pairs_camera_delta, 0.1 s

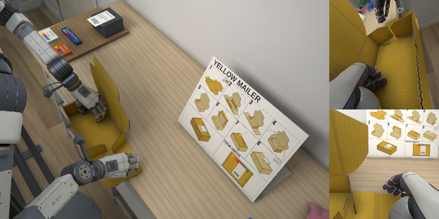R -155 176 1158, -1 13 99, 98 -21 4, 78, tips 15 0 124, 21 93 125, 4 93 125, -12 94 122, -27 91 108. L -292 25 1319, 1 64 77, -88 -36 31, 54, tips 14 -12 124, 21 -82 125, 5 -81 126, -13 -82 122, -27 -84 109. Base. Camera 1907, 0 -64 -77

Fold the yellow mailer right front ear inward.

R: position x=-6 y=+20 z=-16 rotation rx=+4.0 ry=-3.5 rz=-0.3 grip=+1 thumb thumb_x=+0 thumb_y=-1 thumb_z=-1 index index_x=+0 index_y=+0 index_z=+0 middle middle_x=+0 middle_y=+0 middle_z=+0 ring ring_x=+0 ring_y=+1 ring_z=+0 little little_x=-1 little_y=+4 little_z=-2 | L: position x=-5 y=+5 z=+10 rotation rx=+0.6 ry=-1.1 rz=+0.9 thumb thumb_x=+0 thumb_y=+0 thumb_z=+0 index index_x=+0 index_y=+0 index_z=+0 middle middle_x=-1 middle_y=-1 middle_z=+0 little little_x=+0 little_y=+0 little_z=+0 | base forward=+0 left=+0 turn_left=+0.0
